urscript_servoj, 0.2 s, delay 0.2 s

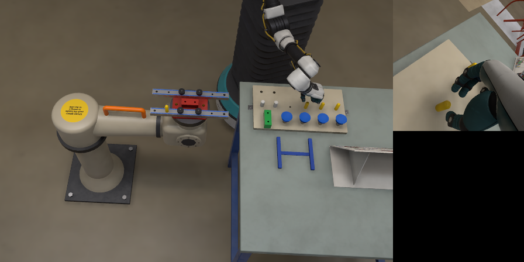R joints 40 -3 70 35 -102 -73, 550 -104 941, 0 0 -100, 10 100 0, 31, tips 14 24 124, 24 70 125, 6 70 125, -10 40 66, -21 40 59. Torso joints 441. Base. Camera 1363 -916 2524, -45 16 -88, 30 95 2
servoj([0.6943, -0.0481, 1.2268, 0.6156, -1.7835, -1.2676])
rq_move(172)
set_thumb([0.014, 0.024, 0.124])
set_index([0.024, 0.070, 0.125])
set_middle([0.006, 0.070, 0.125])
set_ring([-0.010, 0.040, 0.066])
set_little([-0.021, 0.040, 0.059])
set_torso([0.441])
set_base([0.000, 0.000, 0.0000])

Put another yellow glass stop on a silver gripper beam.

servoj([0.7007, -0.0544, 1.2149, 0.6112, -1.7821, -1.2769])
rq_move(173)
set_thumb([0.015, 0.024, 0.124])
set_index([0.024, 0.069, 0.125])
set_middle([0.006, 0.069, 0.125])
set_little([-0.022, 0.040, 0.059])
set_base([0.000, 0.000, 0.0002])
